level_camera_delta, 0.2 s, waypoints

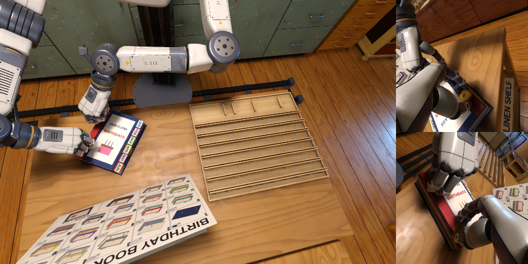R -332 589 195, 0 100 0, 98 0 21, 18, tips 15 29 125, 25 63 126, 6 63 126, -10 40 66, -22 39 60. L -295 589 308, 0 100 -1, 65 0 76, 17, tips 15 -29 124, 24 -61 125, 6 -60 125, -10 -41 57, -22 -41 52. Base. Camera 656, 7 92 40, 100 -8 0

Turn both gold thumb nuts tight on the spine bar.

R499501499500501500482t504536483i496480492m499481490r500500497l501500498 L500500500500500500485t502483494i498508497m500507497r500499499l500499499 B500500500
